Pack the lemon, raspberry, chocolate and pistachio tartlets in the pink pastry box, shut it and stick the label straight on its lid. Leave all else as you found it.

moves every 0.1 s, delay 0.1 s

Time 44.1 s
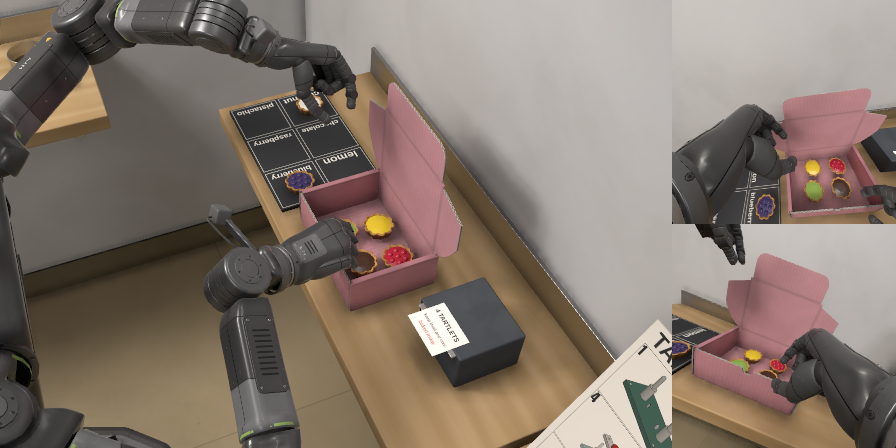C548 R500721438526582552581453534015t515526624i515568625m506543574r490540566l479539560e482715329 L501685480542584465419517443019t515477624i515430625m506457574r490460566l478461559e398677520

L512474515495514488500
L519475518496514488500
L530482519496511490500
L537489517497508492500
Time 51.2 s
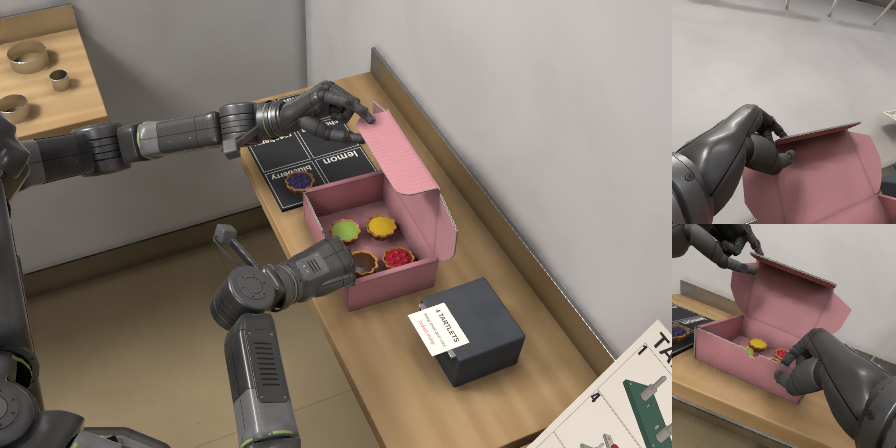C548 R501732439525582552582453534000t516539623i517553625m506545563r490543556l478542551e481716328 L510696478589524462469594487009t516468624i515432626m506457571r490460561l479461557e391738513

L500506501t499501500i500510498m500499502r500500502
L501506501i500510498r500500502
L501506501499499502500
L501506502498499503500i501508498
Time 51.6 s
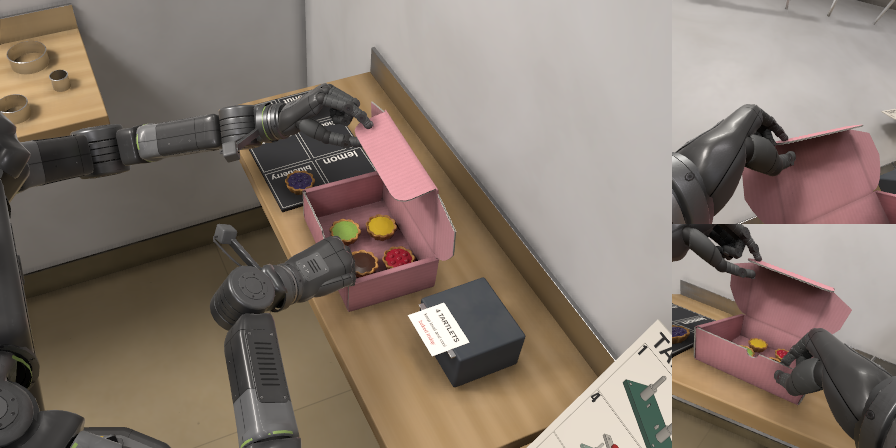C548 R501732439525582552582453534000t516539623i517553625m506545563r490543556l478542551e481716328 L510698478589524462469594487008t515469624i515436625m507456574r490460565l478461559e391739512

L501506501498500504500
L501506501498500505500
L501505501498500505500
L501505501498499506500i500508498
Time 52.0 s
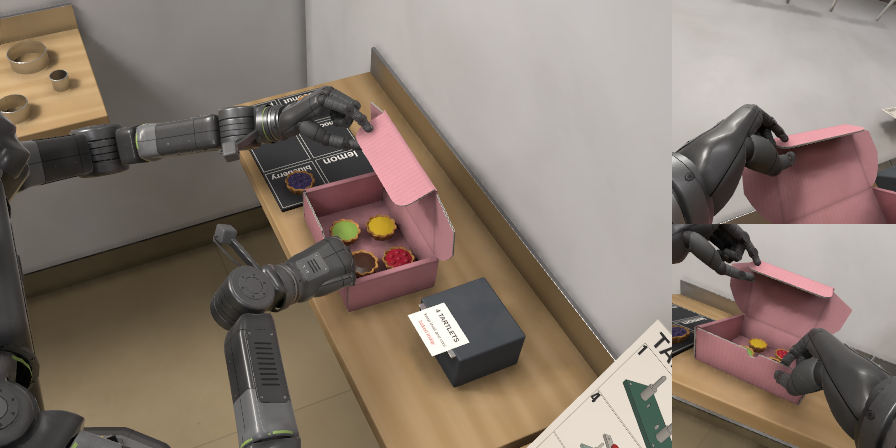C548 R501732439525582552582453534000t516539623i517553625m506545563r490543556l478542551e481716328 L510699478588526461466593485008t515470624i515436625m507456574r490460566l478461559e390738513

L502507502498499507500
L502508502497499507500
L503509502497500507500
L503509501497500507500
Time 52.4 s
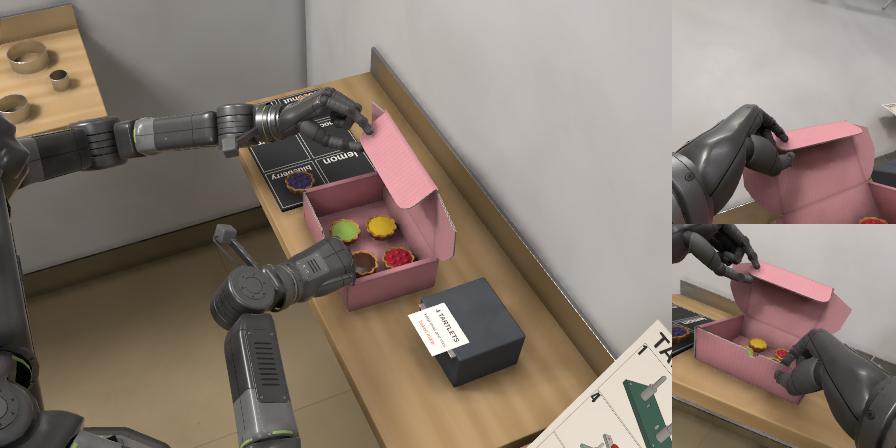C548 R501732439525582552582453534000t516539623i517553625m506545563r490543556l478542551e481716328 L510701479587531461460590483008t515470624i515437625m507456574r490460566l478461559e390736515

Li500506499
L501503500499499503500i500504499
Li500502500
hold
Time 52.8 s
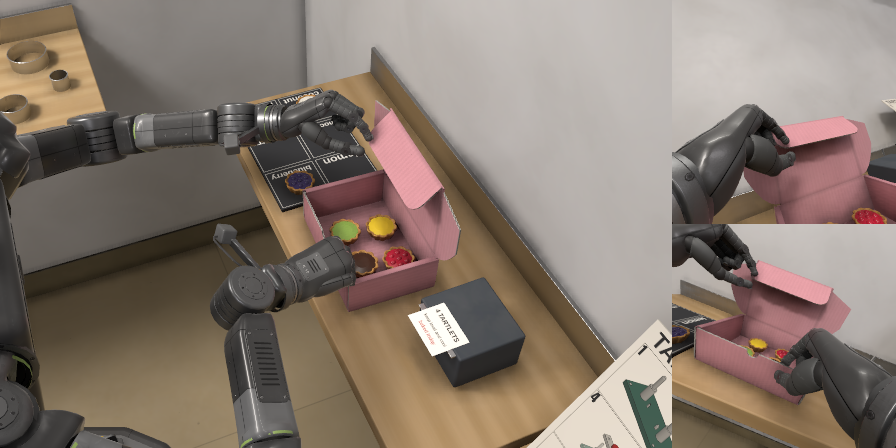C548 R501732439525582552582453534000t516539623i517553625m506545563r490543556l478542551e481716328 L511703479585535460455587481006t515470624i516441625m507456574r490460566l478461559e390734516

Li499500500
Li499500500
Rt500507497i502491496 L498497501i499499500
R499498500t500500499i500499500 L494491502i499499500
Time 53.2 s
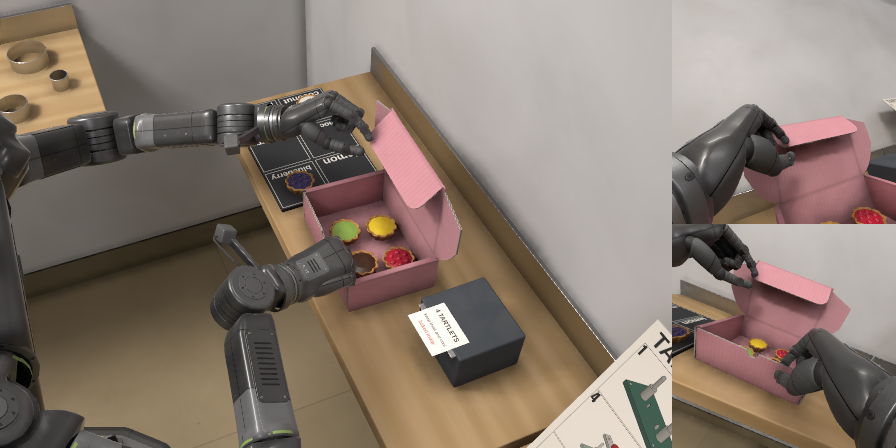C548 R501732439525582552582453534000t516539623i517553625m506545563r490543556l478542551e481716328 L511703479585536460454587480007t515470624i516440625m507456574r490460566l478461559e390734516

Rt500499500i500501500 L487485506t500505500i499494499
Rt500499500i500502500 L480483511t500507500i499490499
R499498499t500499500 L475483519498500502500i499490499
R499497499t500498500i499503500 L474486526494500505500i499493500
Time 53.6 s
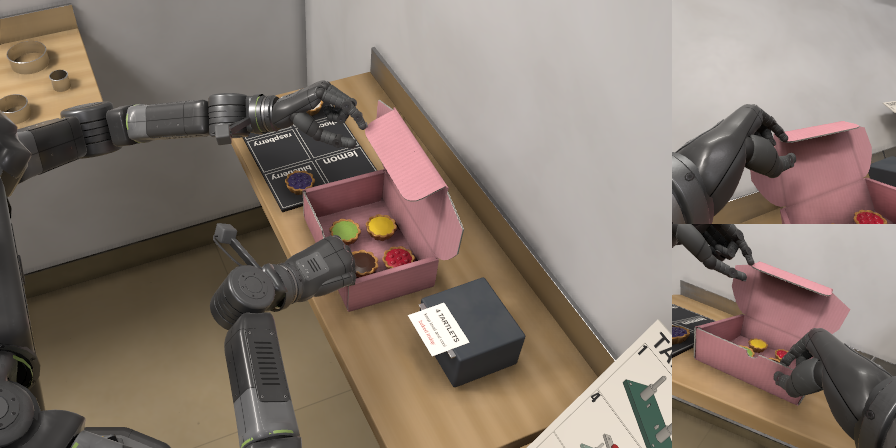C548 R501731439525582552581453534000t516537623i517554625m506545563r490543556l478542551e481716328 L506699481585536461454587480014t515473624i515434625m507456574r490460566l478461559e386730520

R499492499t499490501i498511500m500498503r500498504l501498502 L481490527490499508500i500499501
R499484499t499487501i498514500m500497505l500499503 L492495522487498511500e485473513
R503477495502501502500i499512500m500499507r500498507l501498505 L501499515485498512500e496475509
R510475488506502505500t500495500l500499503 L505500514485497513500e500477507
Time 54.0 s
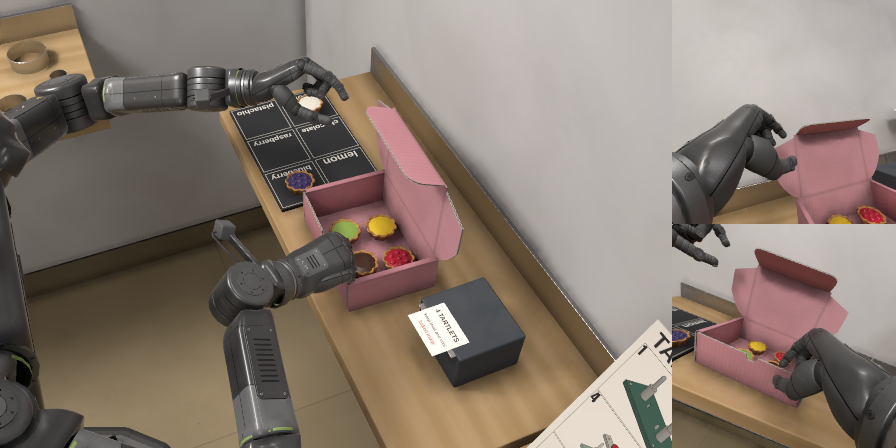C548 R500728439526582552581453534010t515529624i515564625m506543566r490541559l478541553e482714328 L499695491581539457446578469019t515477624i515428625m507456574r490460566l478461559e376720526

R516477481510503509500m500500504r500500504 L506500513485497513500e502479505
R520481476512504511500m500500502r500500502l500500502 L505499513485498513500e503480504
R522485474514504513500m500500502r500500502 L505500513485498513500e503481503
R522487473514504513500m500500502 L505500513485498513500
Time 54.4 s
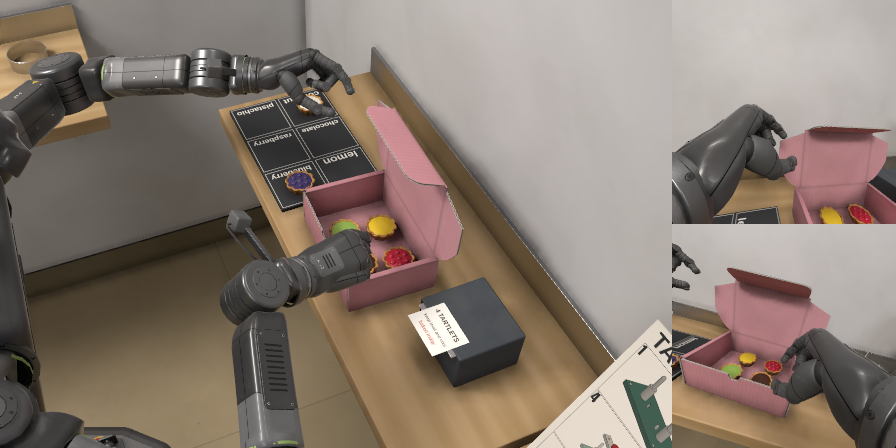C548 R506719433519578560587459526018t515524624i515570625m506542571r490541564l478540556e480711320 L501696497575543450435559452019t515477624i515429625m507456574r490460566l478461559e376712529

R523487474515504513500r500500501l500500502 L505499513485497513500
R524486474515504513500m500501502 L505500513485497513500
R526486476514504513500 L505501513485498513500
R529484479514504513500l501499501 L505501513485498513500
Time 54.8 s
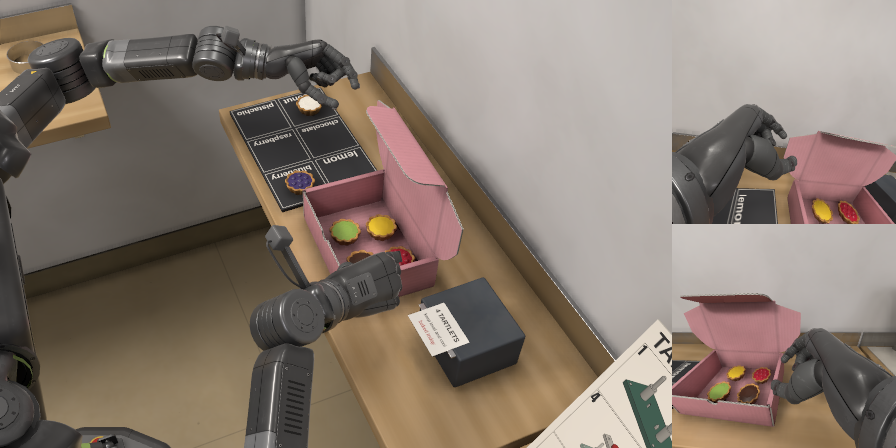C548 R515714423509567574595472513018t515524624i515571625m506542573r490541565l478540559e475711309 L503696503569545444428535440019t515477624i515429625m507456574r490460566l478461559e378705529

R535484486513503513500 L507502514486498513500
R543483493513502513500 L510504513486497512500
R548481502511501512500 L514507510489498510500
R548482509508501510500 L516510505493499506500
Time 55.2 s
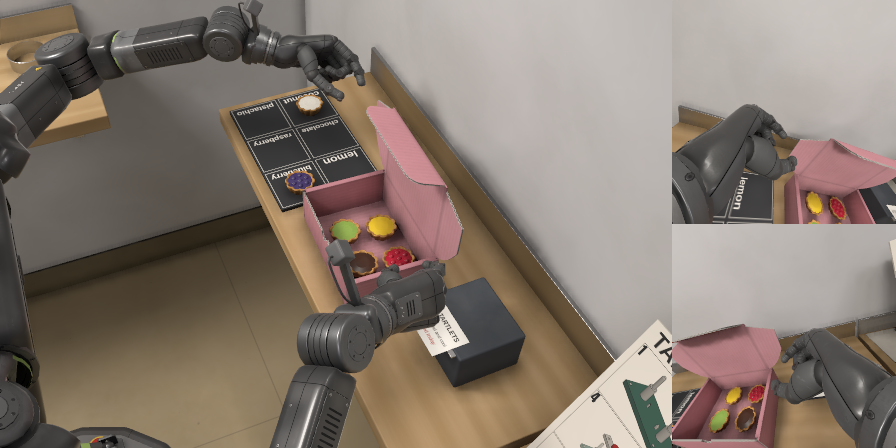C548 R529707418502553585599488506018t515524624i515571625m506543574r490540566l479539560e474709306 L506697508563544436426508433019t515477624i515429625m507456574r490460566l478461559e383703528

R540485512506500507500 L513508501
R529489510504500504500 L506504500
R516493505502500502500
hold
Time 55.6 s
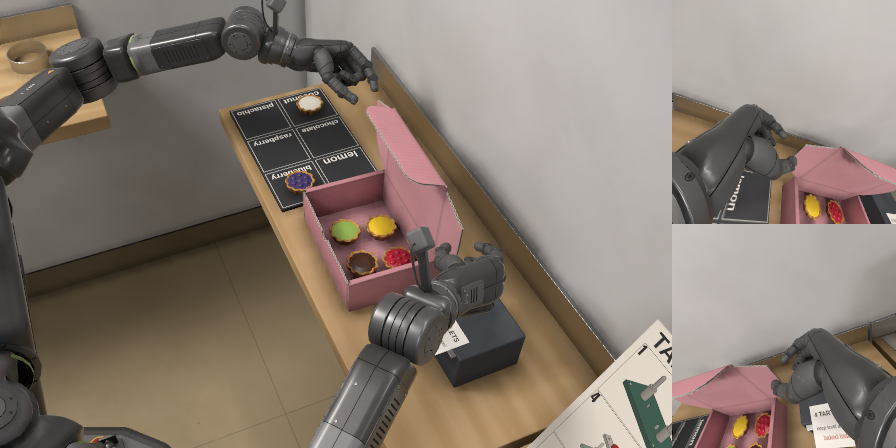C548 R546702422496545589600499505018t515524624i515571625m506543574r490540566l479539560e479707316 L512701509561543434426500432019t515477624i515429625m507456574r490460566l478461559e388704527

R500498500
hold
L500499499
hold
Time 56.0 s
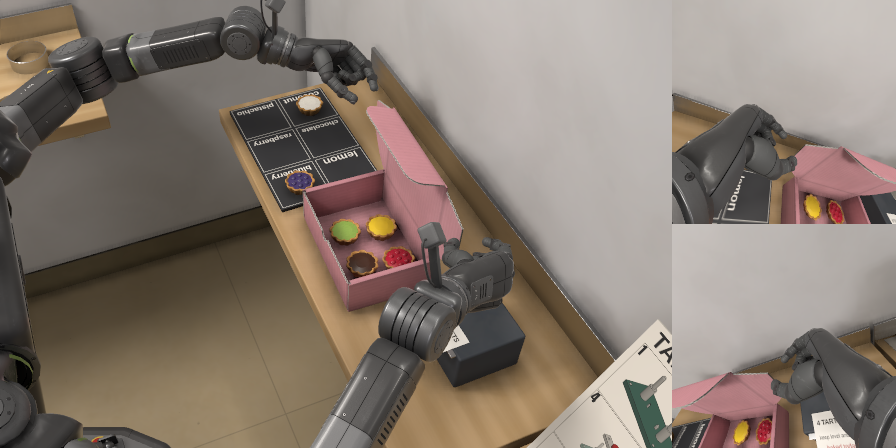C548 R548701422496544590600500505018t515524624i515571625m506543574r490540566l479539560e480707318 L511701509561544434426500432019t515477624i515429625m507456574r490460566l478461559e388704527

hold
R497500503500501500500 L504499498500502500500
R495502506500502500500 L510500496500504500500
R493504511500502500500 L513502489
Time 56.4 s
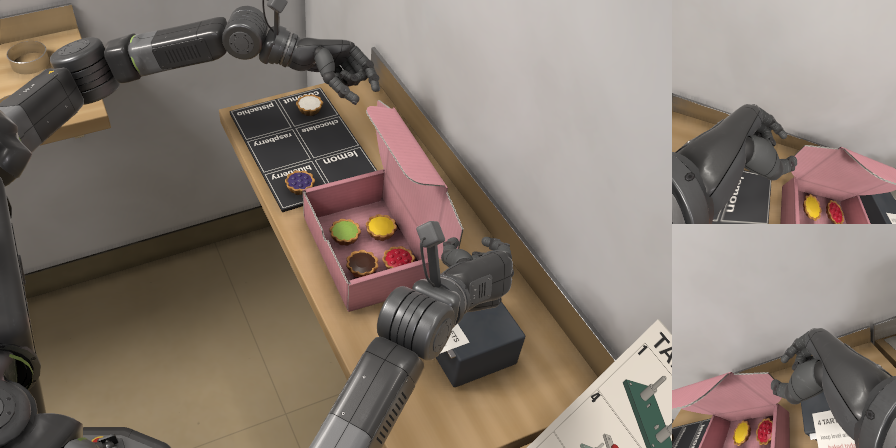C548 R547701423496544590600500504018t515524624i515571625m506543574r490540566l479539560e480707318 L513701509560544433425500433019t515477624i515429625m507456574r490460566l478461559e389704526

R493505513500502500500t500502500i500498500 L512504482500502500500t500497500i500503500e514499494
R493503513500502500500t500508500i500493500 L509504480t500492500i500509500e510498496
R493502510t500510500i501489500 L506503483t500497500i500505500
R495502508t500503500i500497500 L504503486t501494499i501507499m500500499r500500499
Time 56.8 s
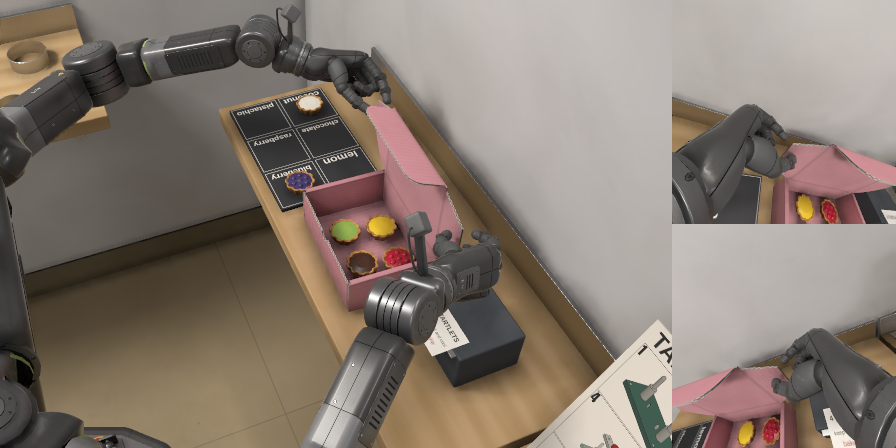C548 R545703428499544590600500501012t515528624i515567625m506543574r490540566l479539560e481708321 L517703503558544431423500436012t515472624i515434626m507456574r490460566l478461559e394704524

R496501507t501509498i501492498m500500498r500500498l500501498 L503500488t500499500i500503500m499500500r500501500
R497500505t500502500i500497500m500501500r500500501l500501500 L501500492t500497500i500504500m500500501
Rt500503499i500496499r500500501 Li500503500m500500501r500500501
Rt500508497i501491497m500500498r500500498l500500499 Lt500497500
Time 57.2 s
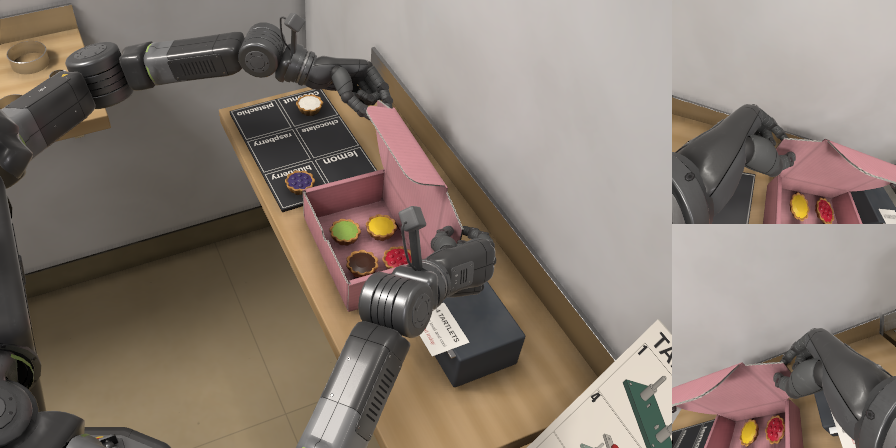C548 R544704431499544590600500501002t516535624i516559625m506544573r490540565l479540559e481709322 L519704499558544431424500435007t515469624i515439625m506456574r490460566l478461559e396704524

Rt499501501i500499501m500500501r500499500l500499500 Li500503499r500499500
Rr500500501 Lt501492498i502509498m500500498r500500498l501500499
Rt500498501i500502501m500500501r500500501 Lt500497500i501503500m500501500r500500499l501500501
Rt501511496i502489496m500500497r500501498l500501498 Lt500498501i500501501l500500501
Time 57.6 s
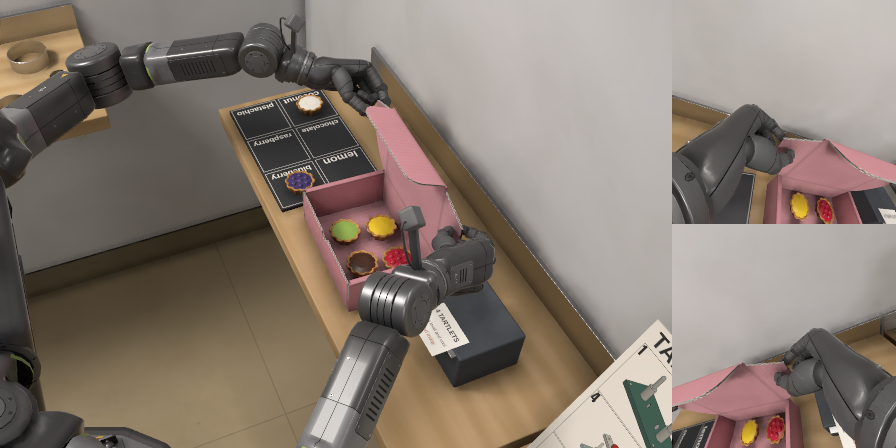C548 R544704431499544590600500501000t515536624i516558625m506544574r490540566l479539559e481709323 L519704499558544431424500436000t516464623i517445624m506456573r490460565l479461559e396704524

Rt502519493i503481493r500500497l501500497 Lt499499501i499500501m500500501r500500501
Rt500497501i500501501m500500501r500500501l500500501 Lt500497501i500503501
Rt501502499i500499499m500500502r500500501l500500501 Lt499495500i500504500
Rt502510497i502491496m500500499r500501499l500501499 Lt500494500i501504500
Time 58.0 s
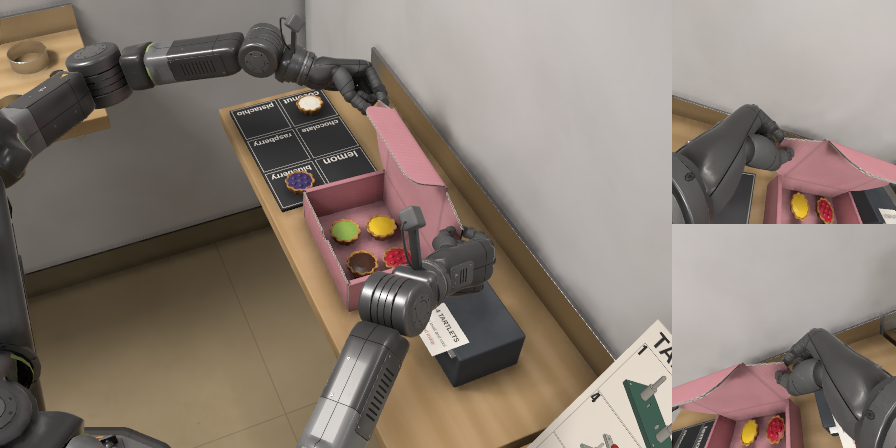C548 R544704431499544590600500501000t515538623i516554625m506544573r490540565l479539558e481709322 L519704499558544431424500436000t515463625i516445626m506457574r490460566l478461560e396704524

Rt502517493i503485493m500500497r500500497 Lt500493497i501508497m500500499r500500499l501500499
Rm500500497r500500497l501501497 Lt502486494i503515494m500500497r500500497l501500497
Rt502515494m500500497r500500497 Lt503480491i504520490
R498499499500503500500t502514495i502485493m500500497r500500497l501501498 L498499499500497500500i503518491m500500497r500500497l501500497
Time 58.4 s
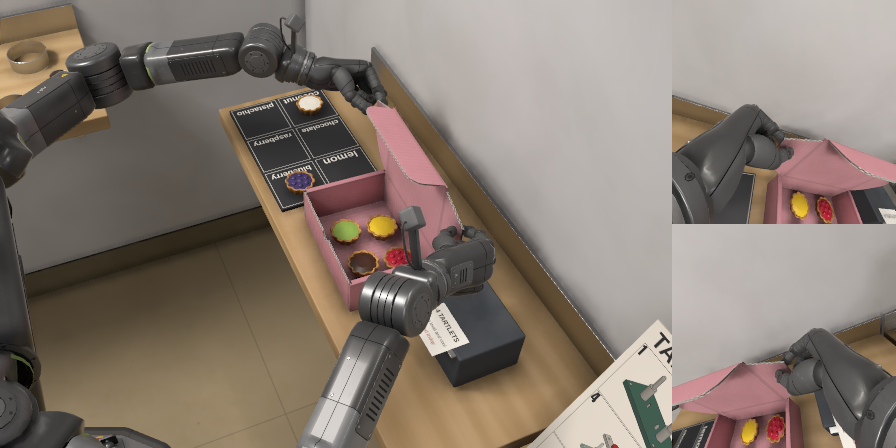C548 R544704431499544590600500501000t516541622i518554624m506544570r490541562l479540556e481709323 L519704499558544431423500436000t515461624i517448625m506456572r490460564l479461558e396704524

R496499498500506500500m500500497r500500497l500500498 L496499498500494500500t502480492i503518492m500500497r500500497l500500497
R493499498500510500500m500500497l500500498 L494499497500490500500m500500497r500500497
R491499498500513500500i500484493m500500497r500501497l500500498 L492499496500487500500m500500497r500500497l500500498
R491499499501516499500 L492499495500484500500m500500497r500500497l500499498
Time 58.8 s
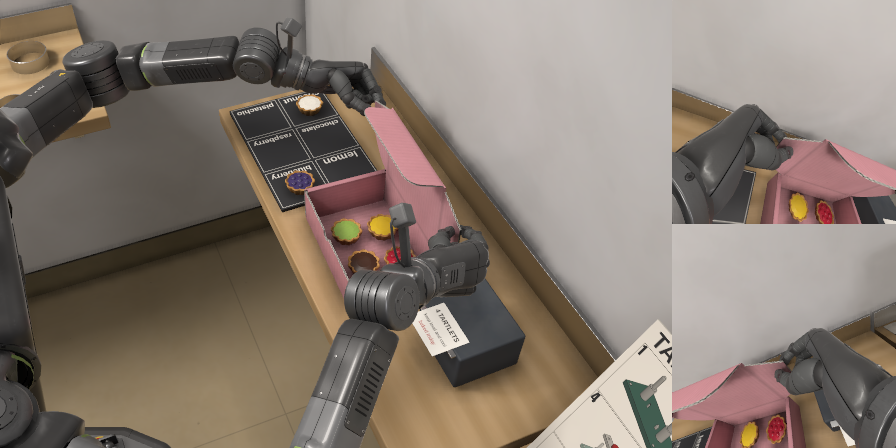C548 R543704430508544589600500491000t516541623i520554624m506544566r490540559l479541553e481709322 L518704498564544437430499429000t515460624i517448625m506456569r490460561l479461555e394704524

R491499499501516499500m500500497l500501498e501504508 L492500495500484500500
R491500499501516500500m500501498r499501499 L492500495500484499500t503481492m500500497r500499498l500499498
R490500499501516500500 L492500494500484499500
R489500500501517500500 L493500493499483499500
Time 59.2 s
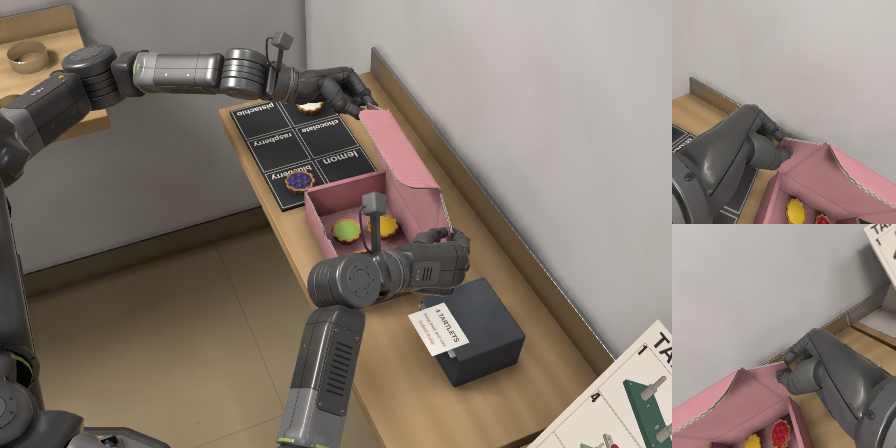C548 R540704430527543586595500470000t514541623i516554624m507545563r490542557l478542551e481711325 L515704497577543452447500415000t514460624i516448625m506456565r491460558l479459552e393705524

R489500501500516500500 L493499493499483499500t504481492m500499498r499499499l500499499e512504494
R489500502500516500500 L493499491500483499500e515502493
R487500504500516500500e506489521 L493499489500483500500e518501491
R483500506501516499500e508473519 L492499485500484499500r500498499
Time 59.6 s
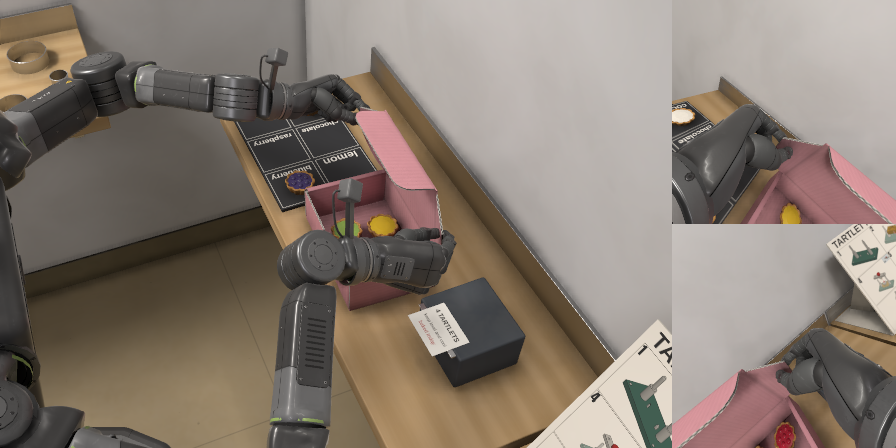C548 R537704430546542578586500449000t514541623i517554624m507545563r490542557l478542551e483713332 L512704495586542471468500405000t514460624i516448625m507455563r490459557l478458551e397708522

R480501508501515499500e508466520 L491500481500485499500
R478502510501512499500e506475523 L490502477500488499500
R478503512500508500500e503485524 L492502475500492499500
R478506513500504500500e502491521 L492504474500496499500
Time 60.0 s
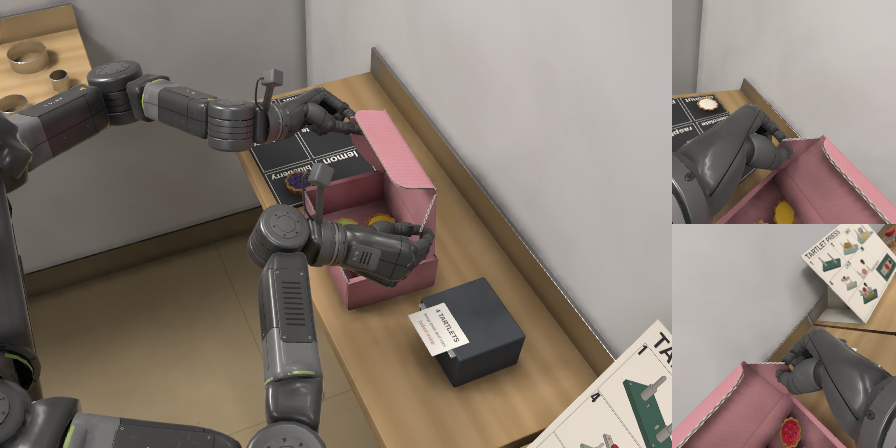C548 R530705432562540568574500433000t515542623i517554624m507545563r490542557l478542551e486703340 L509705489591541488488499401000t515459623i516447626m507455563r490457556l478458551e404709518

R478508513500502500500e501493517 L492507475500498499500
R479512509500500500500e501494511 L491511478
R480514506501499499500e500493506 L490514480500501499500
R483518500e500495500 L488517485
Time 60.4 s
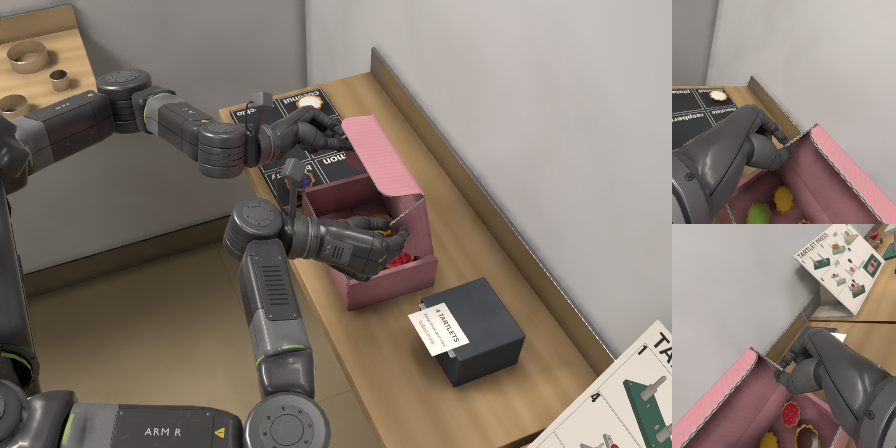C548 R522708435565538566572500430000t517540624i517553624m507545563r490542557l478542551e486700346 L505708482592538493492500400000t516460624i516447626m507455563r490457556l478458551e408711515

R485519495e500495496 L487519490500503500500
R488519493499497502500e500493493 L487519494500504502500
R492516493498497502500e500491492 L490517497500504503500
R495510495e500493494 L494511498
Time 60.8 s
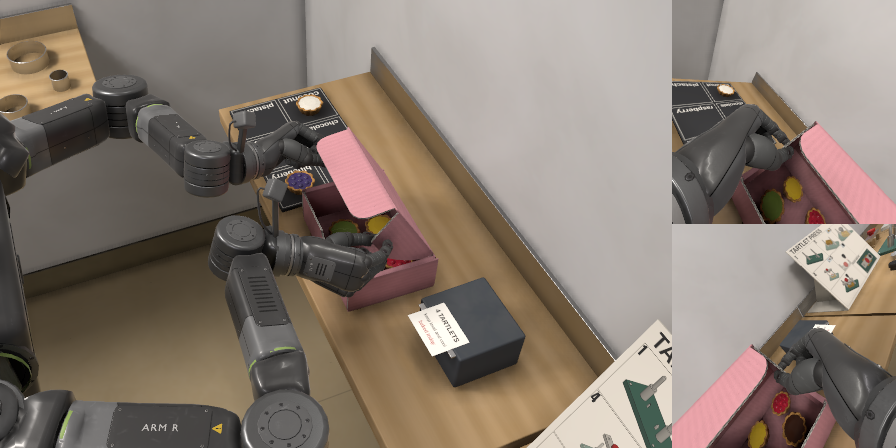C548 R517714433564537567572500431000t516539624i517553624m507545563r490542557l478542551e486697345 L499714480593537492492500400000t516460624i516446626m507455563r490457556l478458551e405715516

R498505498499498502500
Rt501517493i502486494r500501499 Lt502481493i504521491
hold
hold
Lt501490497i502511496
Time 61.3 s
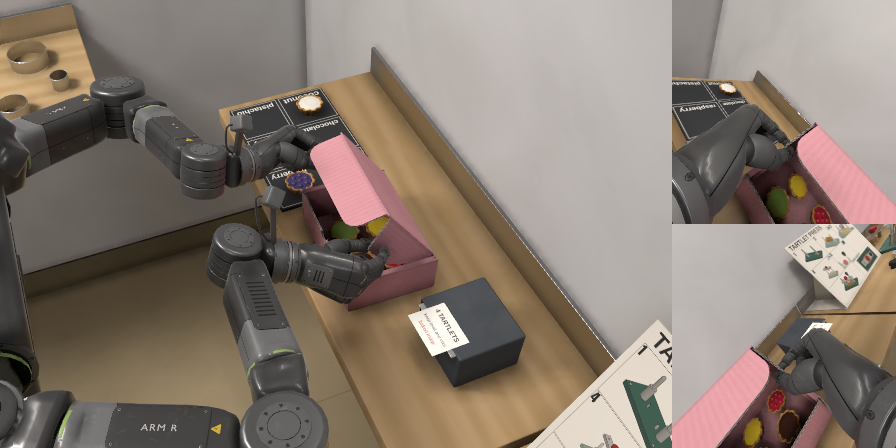C548 R516715432563538567573500432000t516539624i517553624m507545563r490543556l478542551e486695343 L498715480592538491491500400000t516461624i516446626m507455563r490457556l478458551e404716517

L500502497t500500499i500499500
Lt500501500
Lt500501500i500499500
L500501498t500502500i500499500
Lt500503500i500498500
Lt500509500i499491499m500501504r500501504l500501501
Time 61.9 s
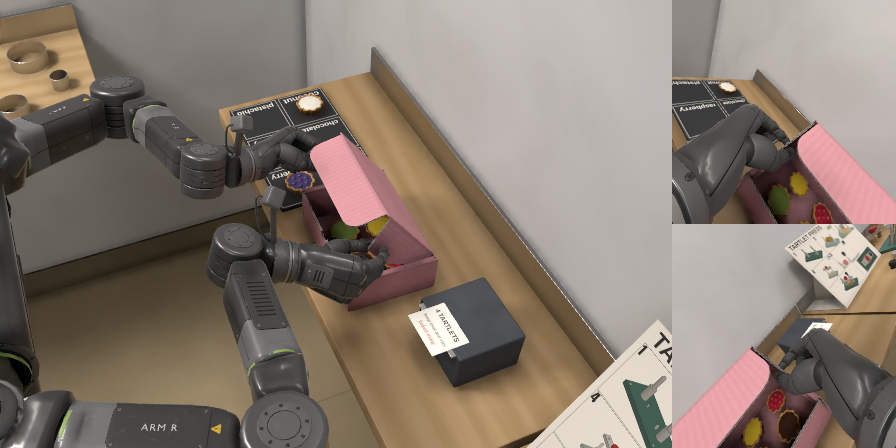C548 R516715432563538567573500432000t516539624i517553624m507545563r490543556l478542551e486695343 L498716480592539490490500401000t516463624i516443626m507455563r490457556l478458551e403716517

L498499499t499514500i498485497l501502505
L491499498t499518500i499480497m500502505r500502507l500501504
L483499497500501500500t499519500i499482500m500500506r500500504l500501503
L475498497500503501500t500519500i500484501m500500506r500500503l500500502
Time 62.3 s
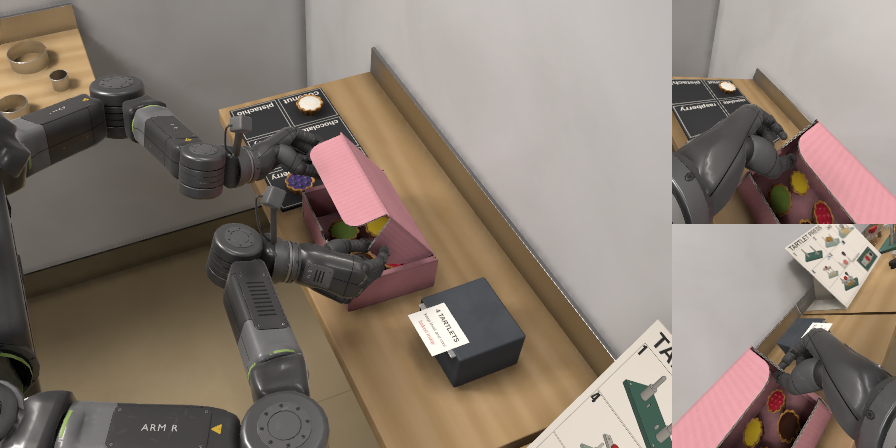C548 R516715432563538567573500432000t516539624i517553624m507545563r490543556l478542551e486695343 L497716479591539490489500401019t515476624i515428624m507457567r490458561l478460555e403716517

L473496499501507503500t500518500i500486501m500499505r500500502
L476492505502512505500t500515500i500487500l501500502
Rt500517493 L482489510502516507500t500508500r500500502e461480522
L486486511502518508500r500501501l500500502e460476520
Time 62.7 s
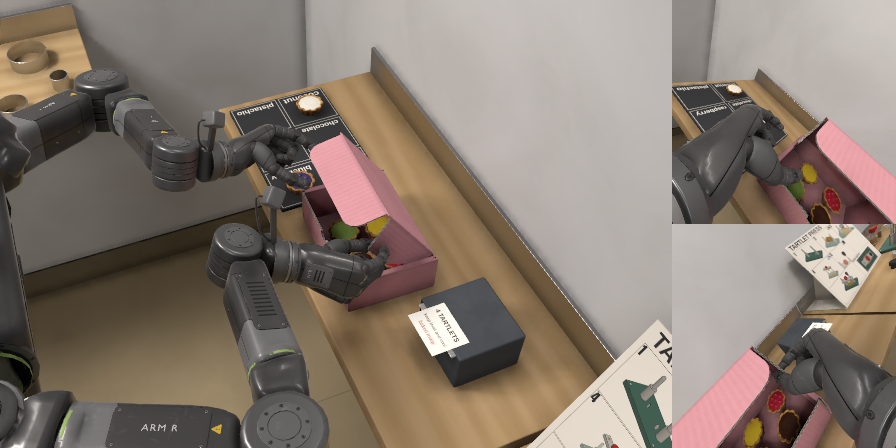C548 R516715432563538567573500432000t516539624i517553624m507545563r490543556l478542551e486695343 L488715479589543482480500402051t515499624i515408625m507456574r490459564l478460557e394715522

L489485510502518508500r500501501e463477516
L494483508503518509500r500501501
L498481507504517510500
L502479505504516512500l501501501
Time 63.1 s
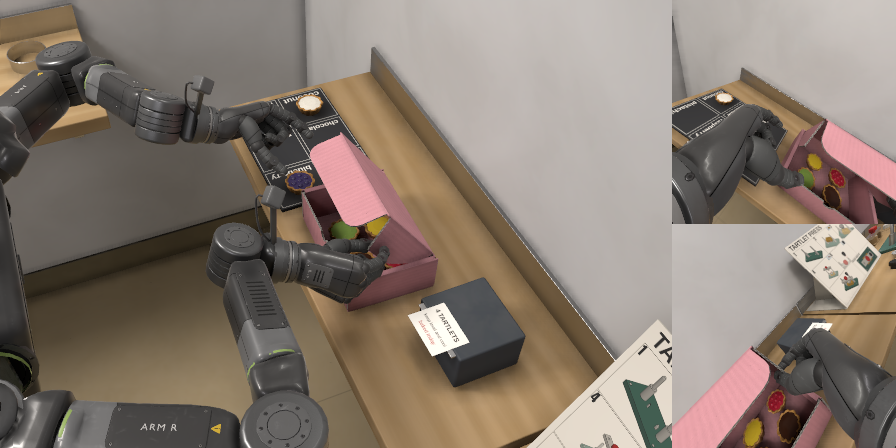C548 R516715432563538567573500432000t516539624i517553624m507545563r490543556l478542551e486695343 L483710483576553463457500410057t515502624i514404625m507456574r490460566l478460559e380706529

L505478502504516513500
L508477500505515513500
L509477499505515513500
L511479498505515513500
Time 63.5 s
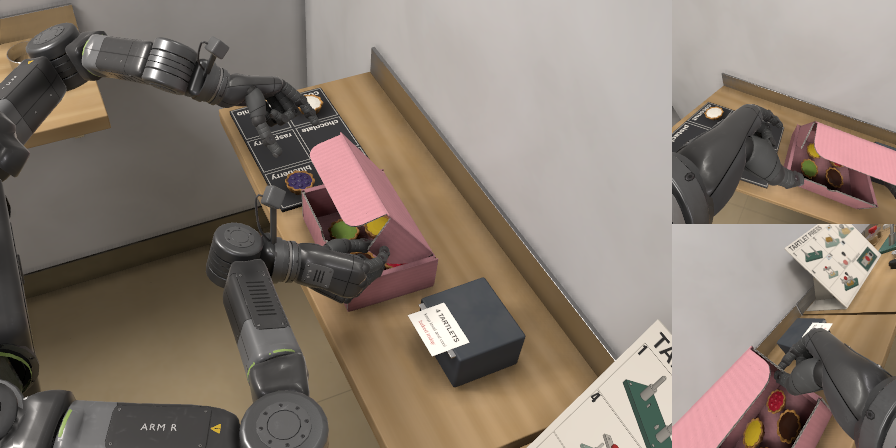C548 R516715432563538567573500432000t516539624i517553624m507545563r490543556l478542551e486695343 L484702484556567452438496421057t515502624i514404625m507456574r490460566l479461560e380698529

L512481496505515513500
L515485494505515513500
L518489492504515513500
L522493490504515514500
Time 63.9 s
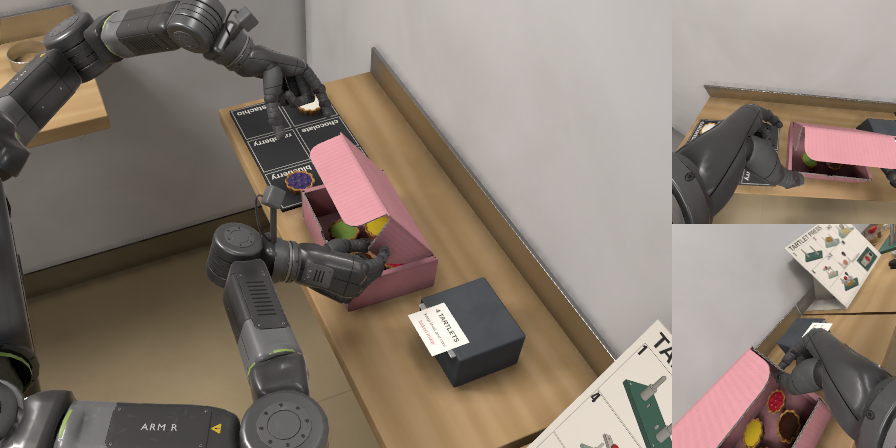C548 R516715432563538567573500432000t516539624i517553624m507545563r490543556l478542551e486695343 L488695483532579447425488435057t515502624i514404625m507456574r490460566l479461560e391691526

L525496488503515514500
L528500485503514513500
L530504484503514513500
Rt499517493 L530504484503514513500
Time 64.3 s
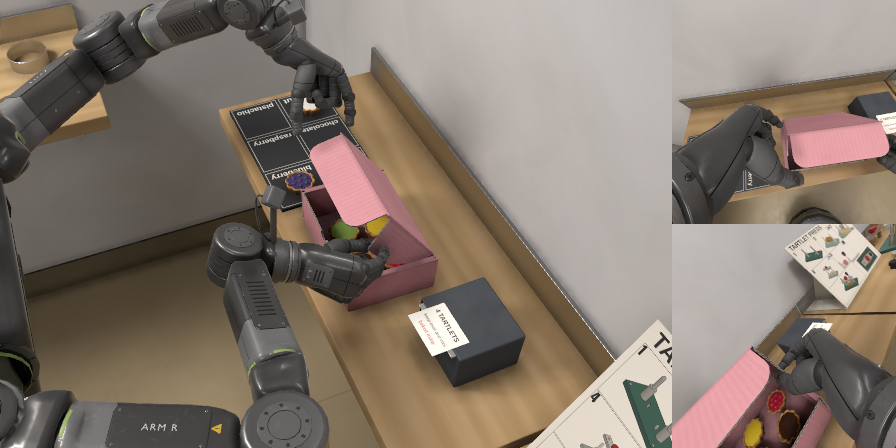C548 R516715432563538567573500432000t516539624i517553624m507545563r490543556l478542551e486695343 L497694479505584446416474452057t515502624i514404625m507456574r490460566l479461560e408685516

L527504485502513512500
L521502489502509509500
L513502492501506506500
L506500497501503503500
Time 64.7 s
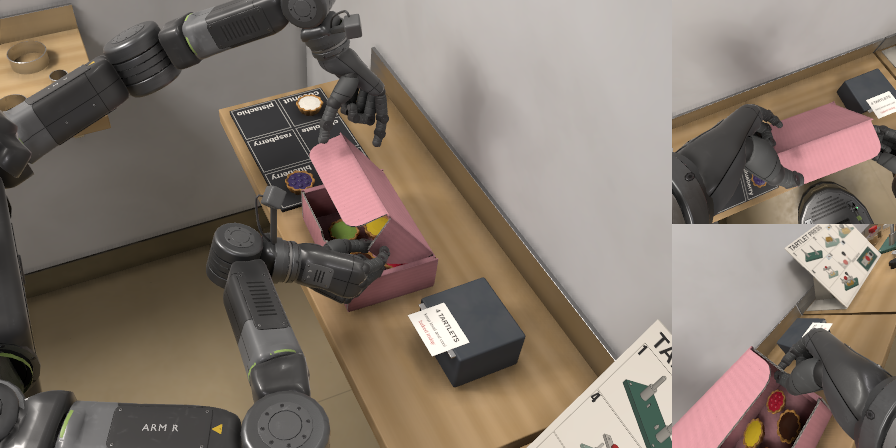C548 R516715432563538567573500432000t516539624i517553624m507545563r490543556l478542551e486695343 L507696473481585450414461466057t515502624i514404625m507456574r490460566l479461560e424679500

L501500499
hold
hold
hold
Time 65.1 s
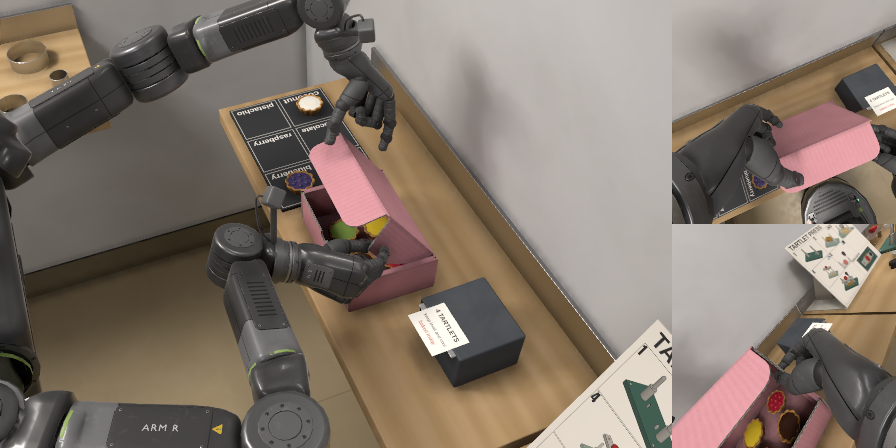C548 R516715432563538567573500432000t516539624i517553624m507545563r490543556l478542551e486695343 L509696472477584451415459468057t515502624i514404625m507456574r490460566l479461560e427677495

hold
L499500500
hold
hold
L499499500
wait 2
Li501500500m500500501
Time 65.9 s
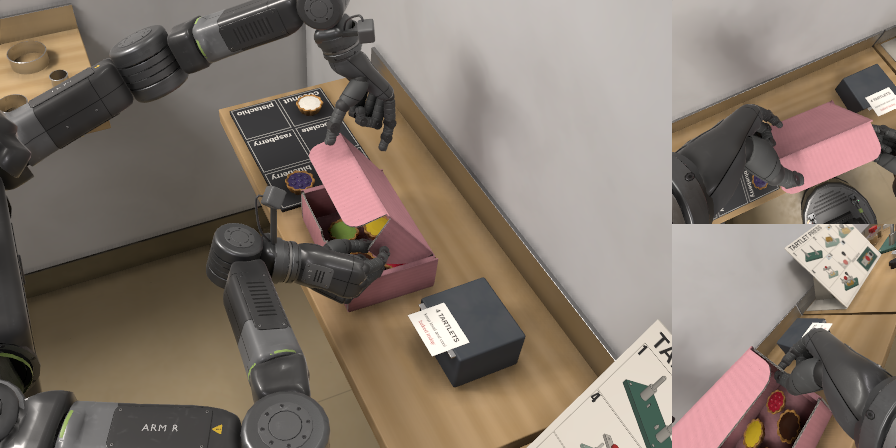C548 R516715432563538567573500432000t516539624i517553624m507545563r490543556l478542551e486695343 L509697472477584451415459468057t515502624i514404625m507456574r490460566l479461560e427678496

Lt500502500i503497501m499499512
Lt500506500i506493500m498491532
Lt500509499i507492499m499463546
Lt500508499i506494499m501441537
Lm502455517
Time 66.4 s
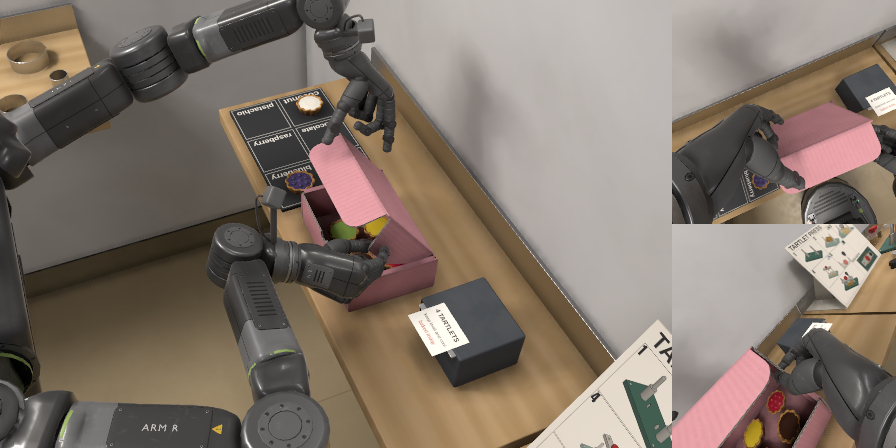C548 R516715432563538567573500432000t516539624i517553624m507545563r490543556l478542551e486695343 L509697472478584451415459468071t515508624i520398625m505446608r490460566l479461560e427678496

Lm501473502
Lt500501500m500489499
hold
hold
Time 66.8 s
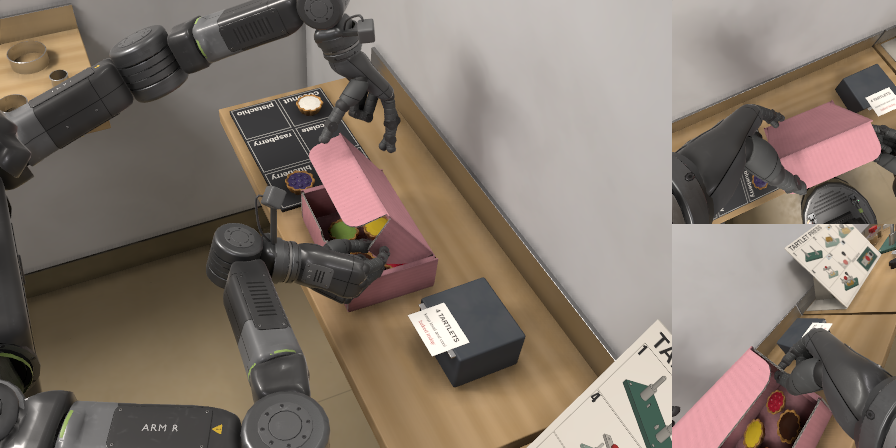C548 R516715432563538567573500432000t516539624i517553624m507545563r490543556l478542551e486695343 L509697472478584451415459468096t515512623i524394624m506397625r490460566l479461560e427678496

hold
L498502498t500495501i500505501m500506500
L497505496t500489501i500511501m500512500
L496507495t500489501i500512500m500512500
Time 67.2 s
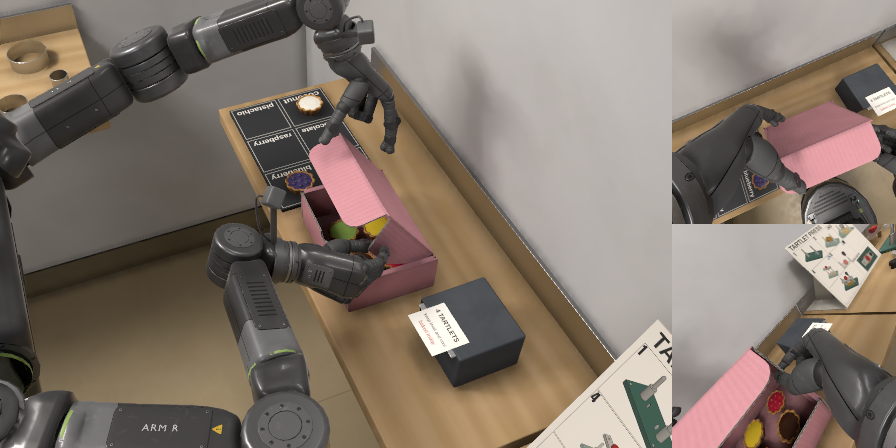C548 R516715432563538567573500432000t516539624i517553624m507545563r490543556l478542551e486695343 L509697472477584451415459468096t515509624i524398625m506397625r490460566l479461560e427678496

Rt499518492 L496507495500499499500t500494500i500504500m500505500
L496507495t500497500i500501500
L496507495t500493500i500503500m500504500r500500499l500500499e496503506
L496507495t500497500i500502500m500503500r499500500l500499500
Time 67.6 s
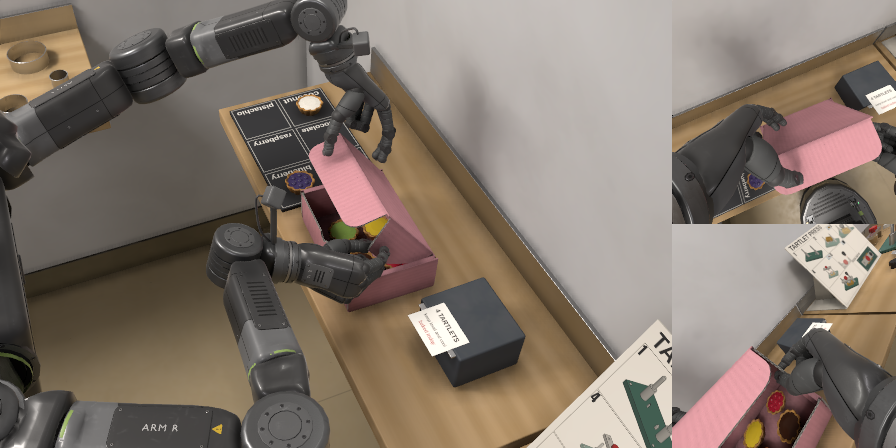C548 R516715432563538567573500432000t515539623i517553624m507545563r490543556l478542551e486695343 L508701470479585451415460467079t515500624i524406625m506405625r490460566l479461560e425681499

L497506495t500494500i500502500m500503500
L498504496t500501500r500500501
hold
Lt500503500l500501500
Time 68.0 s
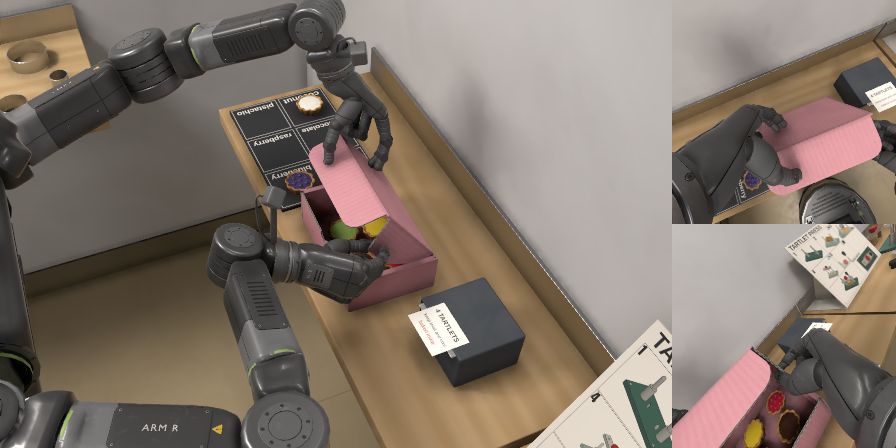C548 R516715432563538567573500432000t515539623i517553624m507545563r490543556l478542551e486695343 L507703469479585451415460467072t515496624i523409625m506409625r490460567l479460560e424682500

Lt500497500i500503500m500503500r500500499
Lt500497500i500501500m500501500
Lt500491500i500503500m500504500r500500498l500500499
Lr500500498l501499498
Rt499513495i502490496 Lt500492500i500504500m500505500r500500497l501499498
Rt500505499i501496499e500496500 Lt500494500m500505500l501499498
